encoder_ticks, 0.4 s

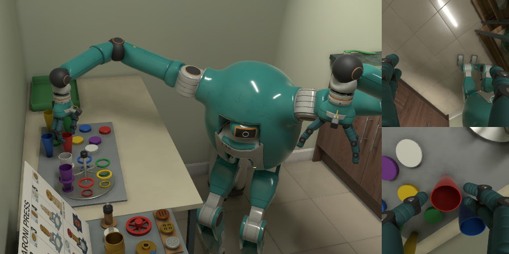R joints 116 116 -94 89 106 -84 -3, 420 -590 858, -1 0 -100, 100 -1 -1, 51, tips 0 -35 145, 12 34 146, -12 34 147. L joints 155 92 -89 96 -62 115 -50, 446 341 1092, 0 0 -100, 0 -100 0, 126, tips 0 75 145, 12 -74 147, -12 -74 147. Torso joints 338. Base. Camera 1511 384 1692, -80 -34 -49, -42 91 5
3371,3362,974,3055,3252,1094,2015,51,0,-35,145,12,34,146,-12,34,147,3813,3097,1033,3136,1342,3356,1484,126,0,75,145,12,-74,147,-12,-74,147,338,0,0,2048

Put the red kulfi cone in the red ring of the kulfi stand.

3370,3364,973,3058,3252,1097,2017,41,0,-30,145,12,29,147,-12,29,147,3813,3097,1033,3136,1342,3356,1484,126,0,75,145,12,-74,147,-12,-74,147,338,0,0,2048
